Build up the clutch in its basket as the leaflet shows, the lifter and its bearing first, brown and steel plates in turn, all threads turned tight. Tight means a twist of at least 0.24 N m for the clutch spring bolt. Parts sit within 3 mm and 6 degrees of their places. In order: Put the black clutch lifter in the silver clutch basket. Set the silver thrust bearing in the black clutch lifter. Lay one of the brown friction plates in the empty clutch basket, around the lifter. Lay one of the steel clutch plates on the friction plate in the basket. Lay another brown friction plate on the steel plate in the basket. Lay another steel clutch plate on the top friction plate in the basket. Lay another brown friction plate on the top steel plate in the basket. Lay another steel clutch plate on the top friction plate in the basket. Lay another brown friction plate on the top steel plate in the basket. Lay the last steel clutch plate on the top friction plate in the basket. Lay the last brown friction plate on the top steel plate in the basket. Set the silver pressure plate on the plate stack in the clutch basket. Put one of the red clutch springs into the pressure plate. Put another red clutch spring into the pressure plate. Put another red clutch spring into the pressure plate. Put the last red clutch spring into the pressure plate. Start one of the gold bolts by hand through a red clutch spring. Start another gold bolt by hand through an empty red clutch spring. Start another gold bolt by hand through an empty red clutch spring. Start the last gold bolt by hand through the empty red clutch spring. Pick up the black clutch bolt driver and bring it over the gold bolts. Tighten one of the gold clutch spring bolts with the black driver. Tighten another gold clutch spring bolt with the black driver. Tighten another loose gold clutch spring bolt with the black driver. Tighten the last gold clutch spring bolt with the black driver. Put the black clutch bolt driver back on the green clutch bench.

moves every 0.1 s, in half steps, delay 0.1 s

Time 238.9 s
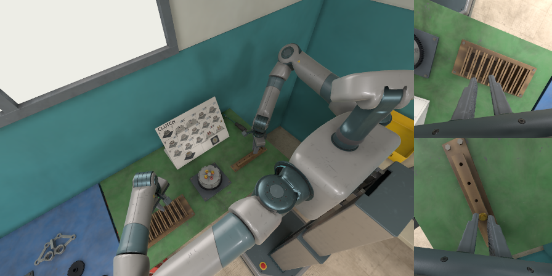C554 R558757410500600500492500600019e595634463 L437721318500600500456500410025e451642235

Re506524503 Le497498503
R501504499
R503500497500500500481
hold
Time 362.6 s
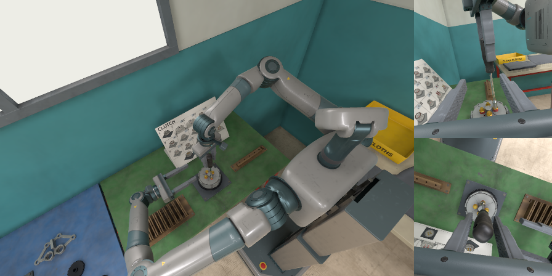C554 R490703363500600500437500422044e556620416 L468710355584503554554500416070e445677247

R504498499500338500500
R503498500500338500500
R504498499500338500500e487548512
R503498500501338501500
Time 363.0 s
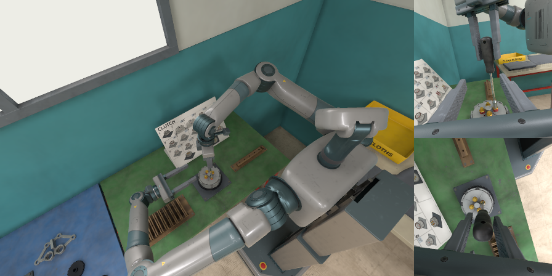C554 R490703363500600500520500402044e554628420 L468710355584503554554500416070e445677247

R503498500501338501500
R504498499500340500500e488546508
R504498499500344500500
R504498499500346500500e490538504
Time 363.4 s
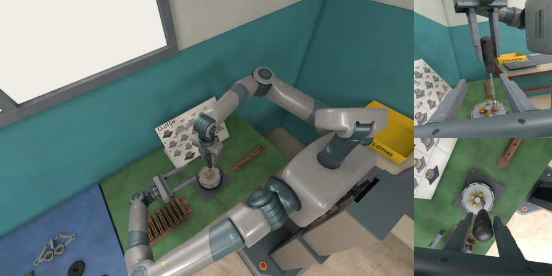C554 R490703363500600500589500454044e553635422 L468710355584503554554500416070e445677247

R504498499500346500500
R503498500501346501500e493528501
R504498502501346501500
R503498500501346501500
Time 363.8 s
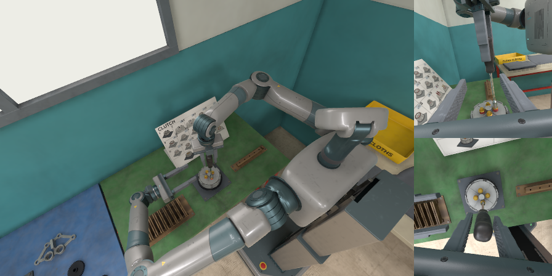C554 R490703363500600500593500535044e551641423 L468710355584503554554500416070e445677247

R504498499500346500500e492530500
R504498499500346500500
R503498500500346500500
R504498499500346500500e494520497
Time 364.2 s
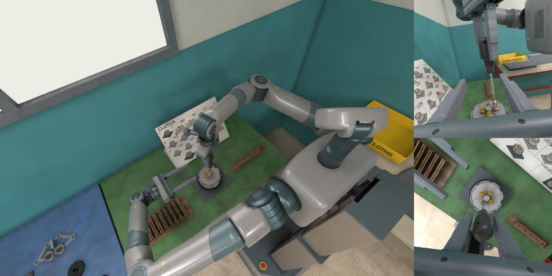C554 R491703363500600500536500593044e550645423 L468710355584503554554500416070e445677247

R503498500500346500500
R504498499500354500500
R504498499500392500500
R504498499500438500460
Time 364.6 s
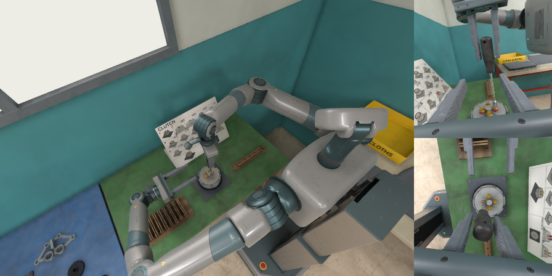C554 R491703363500600500456500590044e550648423 L468710355584503554554500416070e445677247

R503498500500476500460
R503498500500494500460
R503498500500500500490
R503498500501500501490
R503498500501500501490
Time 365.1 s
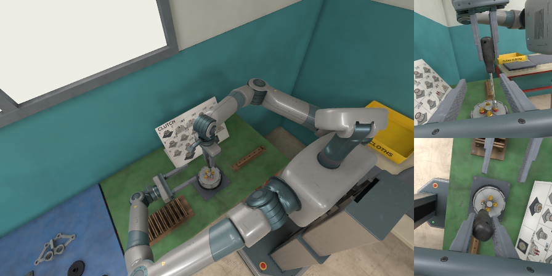C554 R491703363500600500440500580033e549650423 L468710355584503554554500416070e445677247

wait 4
R503498500501546501500e507462499
R503498500501594501500e510446496
R503498500501634501500
R503498500501648501500
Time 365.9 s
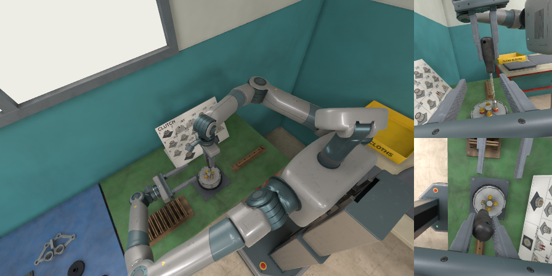C554 R491703363500600500456500590033e550646423 L468710355584503554554500416070e445677247

R503498500501652501500e504466493
R503498500500654500500
R504498502500654500500e506462492
R504498502501654499500
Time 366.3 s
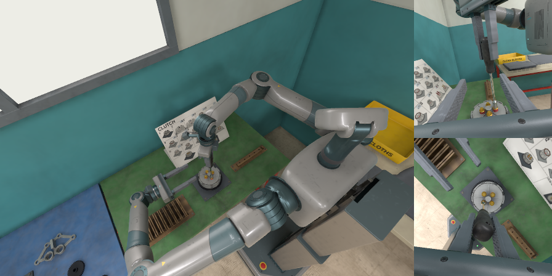C554 R491703363500600499536501593033e552640423 L468710355584503554554500416070e445677247

R504498502501650499500
R503498500501648499500
R506498500501646499500
R506498500501650499500
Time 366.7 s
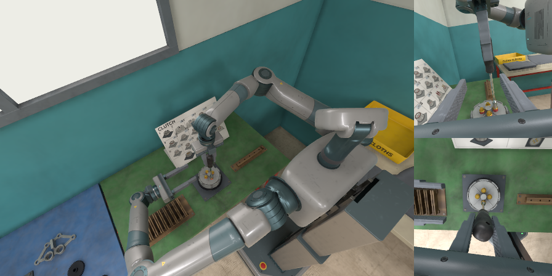C554 R490703363499600499593501537033e553635422 L468710355584503554554500416070e445677247

R506498500501656499500
R506498500500660497500
R503498500500662497500e504460477
R504498499500662497500
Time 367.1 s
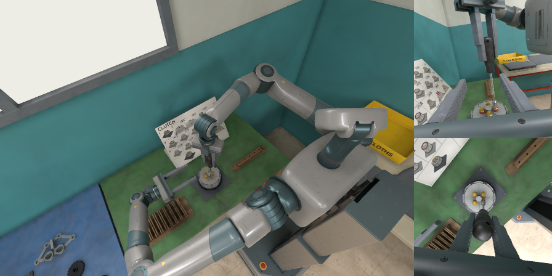C554 R490703363499600500590501455033e554630421 L468710355584503554554500416070e445677247

R504498499500662497500e505450470
R504498499499660499500
R504498499499660499500e508450468
R504498499499662499500
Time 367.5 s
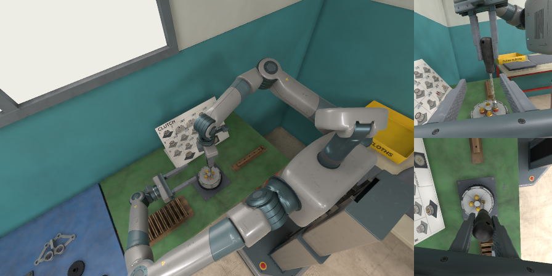C554 R490703363499600500522500402033e556622417 L468710355584503554554500416070e445677247

R504498499499662499500e508448459
R506498497500662500500
R504498499500658500500e509446454
R504498499500650500500
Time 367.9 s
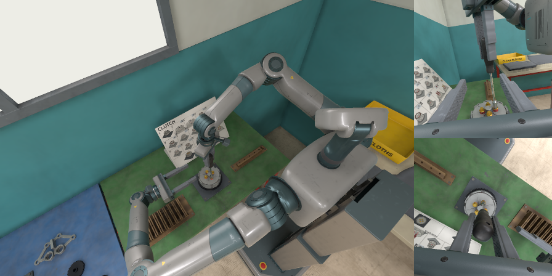C554 R491703363500600500439500421033e557613412 L468710355584503554554500416070e445677247

R503498500500644500500e504466463
R503498500500638500500e501486480
R503498500500636500500e499494487
R503498500500612500500e497506500
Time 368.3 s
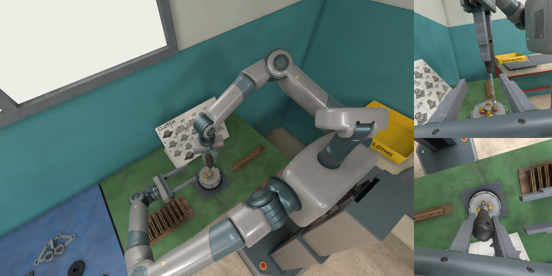C554 R491703363500600500400500490033e559606406 L468710355584503554554500416070e445677247

R503498500500574500500
R504498499500536500511
hold
hold
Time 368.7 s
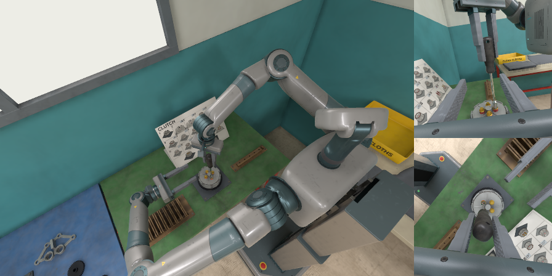C554 R491703363500600500408500539044e559606406 L468710355584503554554500416070e445677247

hold
R503498500501472501500
R503498500501426501500
R503498500500380500500e486550541
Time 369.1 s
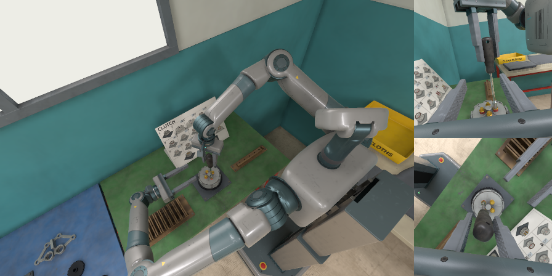C554 R491703363500600500408500538044e559606406 L468710355584503554554500416070e445677247

R503500500500354500500
R503498500500342500500e483562541
R503498500500340500500
R503498500500338500500e485560531
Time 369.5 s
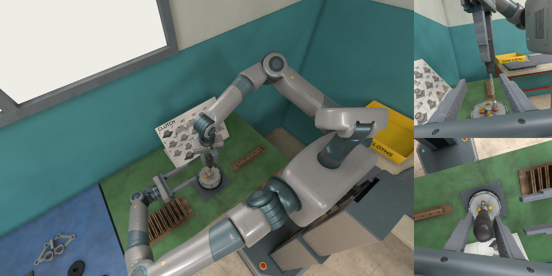C554 R491703363500600500405500469044e557614413 L468710356584503554554500416070e445677247

R503498500500340500500
R503498500500338500500e484558524
R504498499500340500500
R504498499500338500500e485552517
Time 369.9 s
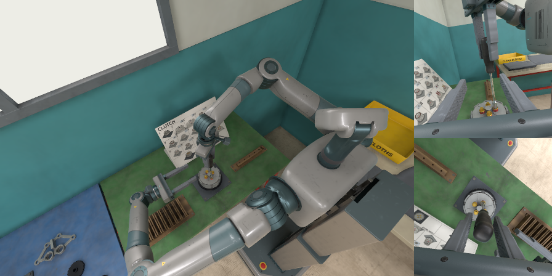C554 R491703363500600500464500407044e555623418 L468710355584503554554500416070e445677247

R504500499500338500500
R503500500501338501500e487544509
R503500500501338501500
R503498500501340501500
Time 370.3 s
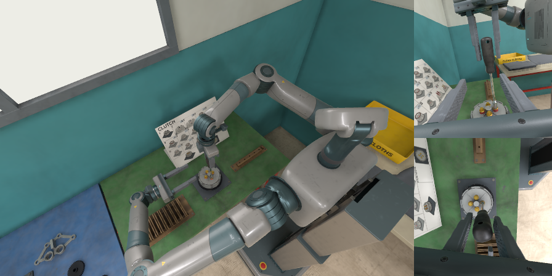C554 R491703363500600500549500413044e553631421 L468710355584503554554500416070e445677247

R503498500500342500500e489538502
R503498500500344500500
R503498500500346500500
R504498499501346501500
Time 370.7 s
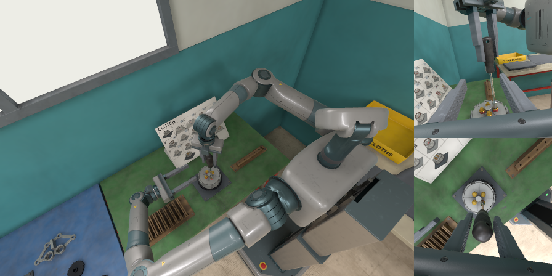C554 R491703363500600500598500482044e552637423 L468710355584503554554500416070e445677247

R504498499501346501500e490528498
R503498497501346501500
R503498500500346500500
R503498500500346500500
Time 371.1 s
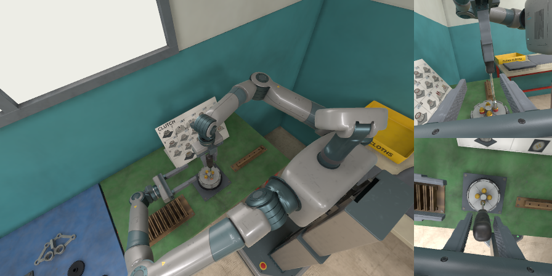C554 R491703363500600500579500562044e551642423 L468710355584503554554500416070e445677247

R503498500500346500500e492526497
R504498499500346500500
R504498499500346500500
R504498499500352500500e493520496
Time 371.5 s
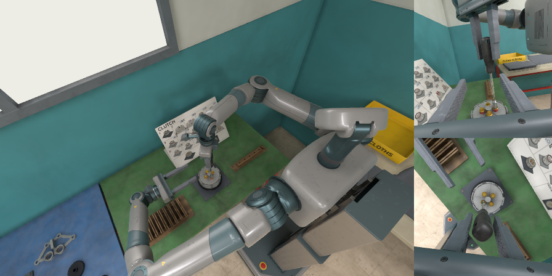C554 R491703363500600500506500600044e550647423 L468710355584503554554500416070e445677247

R503500500500390500500
R503500500500434500460
R503498500500472500460
R503498500501492501460
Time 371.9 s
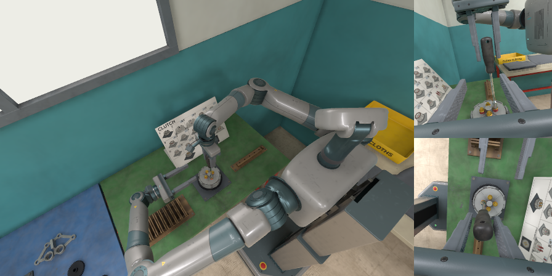C554 R491703363500600500443500582044e550649423 L468710355584503554554500416070e445677247

R503496500501500501490
R503496500501500501490
R503496500500500500490
hold
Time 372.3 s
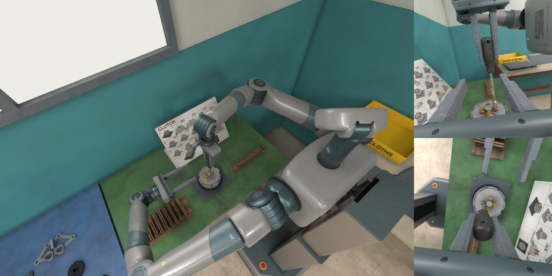C554 R491703363500600500440500580033e550649423 L468710355584503554554500416070e445677247

hold
hold
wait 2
R504498499501548501500e506464497
R503498500501594501500e509452497
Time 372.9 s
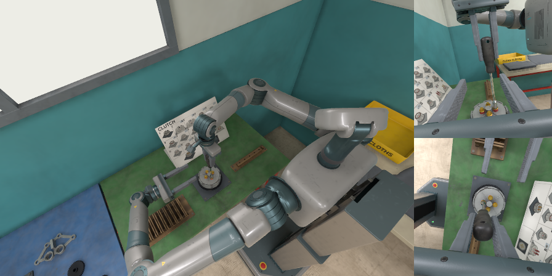C554 R491703363500600500440500580033e550649423 L468710355584503554554500416070e445677247

R503498500501634501500
R503498500501648501500e507458493
R503498500501652501500
R503498500500654500500
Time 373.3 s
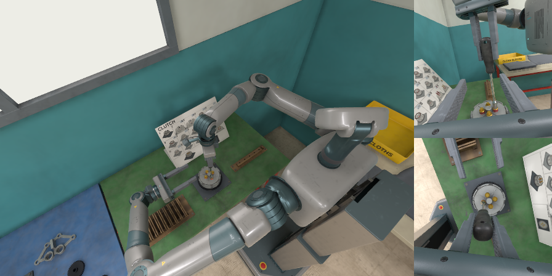C554 R491703363500600500494500600033e551643423 L468710355584503554554500416070e445677247

R503498500501654501500e505466490
R503498500501654501500
R503498500503650500500e505462487
R503498500501648499500
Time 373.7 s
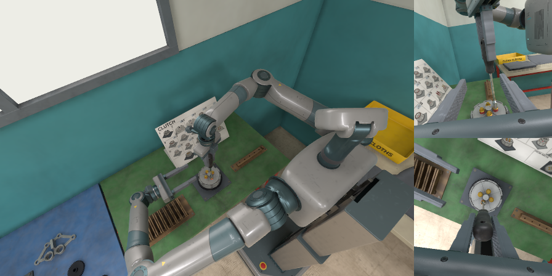C554 R491703363500600499571501571033e552637423 L468710355584503554554500416070e445677247

R503498500501646499500e500478489
R504498502501650499500
R504498502501656499500
R506498500501660499500e506462483
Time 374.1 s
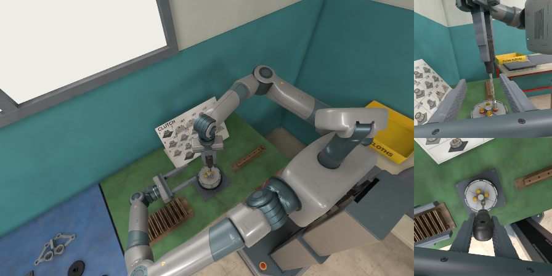C554 R490703363500600499600500497033e553633422 L468710355584503554554500416070e445677247

R506498500501660499500
R506498500501662499500e506450475
R506498500500662497500
R506498500499662499500e507448469
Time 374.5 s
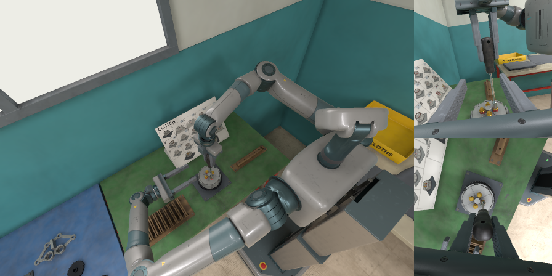C554 R490703363499600500562500422033e555626420 L468710355584503554554500416070e445677247

R504498499499662499500
R504498499500662497500e507448461
R504498499500662497500
R504498499499662499500e507448455
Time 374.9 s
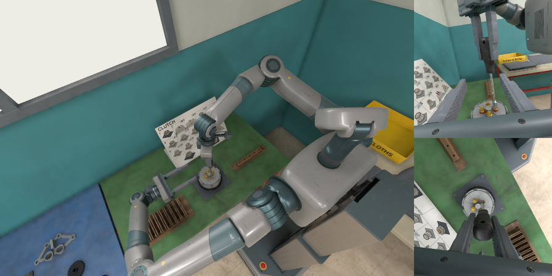C554 R491703363499600500478500402033e557617415 L468710356584503554554500416070e445677247

R504498499499658499500
R504498499500650500500e509448448
R504498499500642500500e504464461
R504498499500638500500e499484476
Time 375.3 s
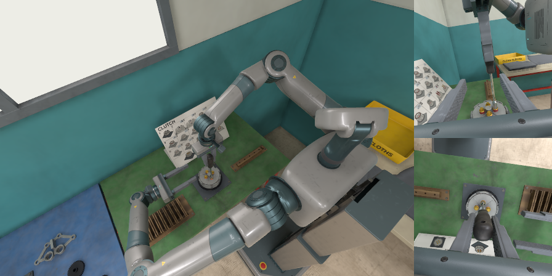C554 R491704363500600500411500454033e558609408 L468710355584503554554500416070e445677247

R504498499500636500500e498496489
R503498500500612500500e494508500
R503498500500572500500
R503498500500536500511
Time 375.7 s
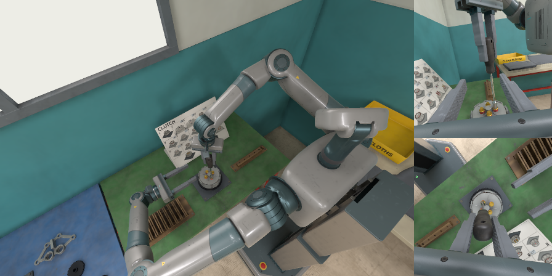C554 R491704363500600500403500525033e559606405 L468710355584503554554500416070e445677247

hold
hold
hold
R503498500500472500500
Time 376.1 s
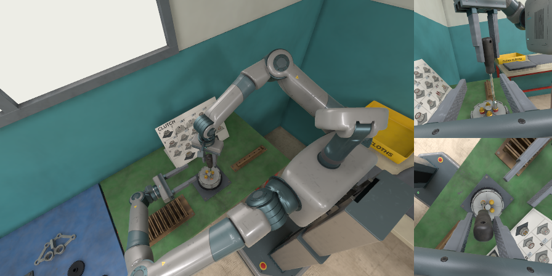C554 R491704363500600500408500540044e559606406 L468710355584503554554500416070e445677247

R503498500500426500500
R503498500500382500500e486550541
R503498500500354500500
R503498500500344500500e485560539
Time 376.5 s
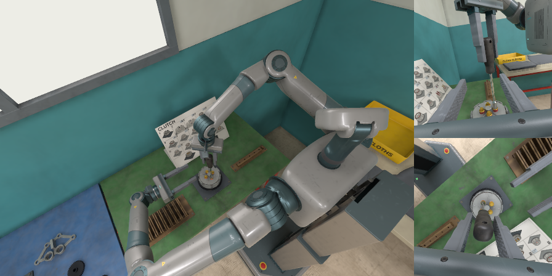C554 R491703363500600500401500511044e558610409 L468710355584503554554500416070e445677247

R504498499500342500500
R504498499500340500500e485558531
R504498499500340500500
R503498500500340500500
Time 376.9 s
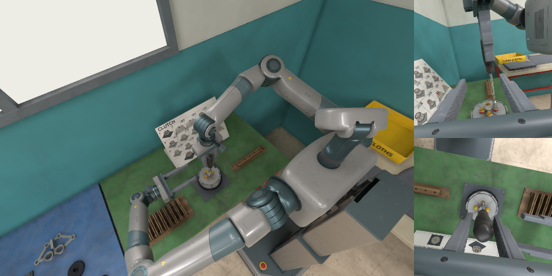C554 R491703363500600500427500432044e556619416 L468710355584503554554500416070e445677247

R503498500500340500500e485554519
R503498500500340500500
R503498500501340501500
R504498499501340501500e487546509
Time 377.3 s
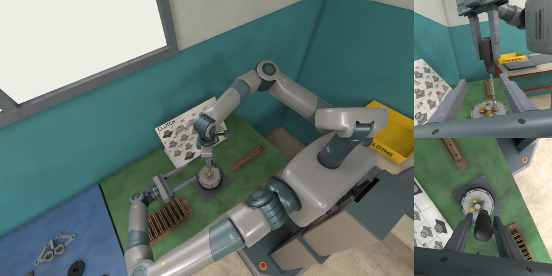C554 R491703363500600499506499400044e554627420 L468710355584503554554500416070e445677247

R504500499501340501500
R503500500500340500500
R503498500500340500500e487542504
R503498500500340500500
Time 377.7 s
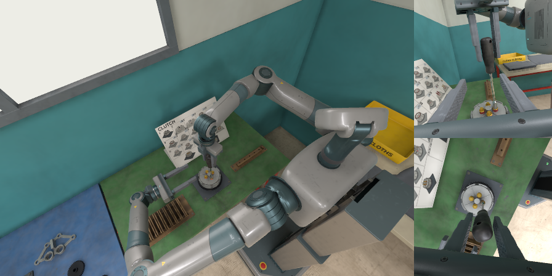C554 R491703363500600500580500441044e553635422 L468710355584503554554500416070e445677247

R504498499501340501500e490532501
R504498499501340501500
R504498499501344501500
R503498500500366500500e493524498
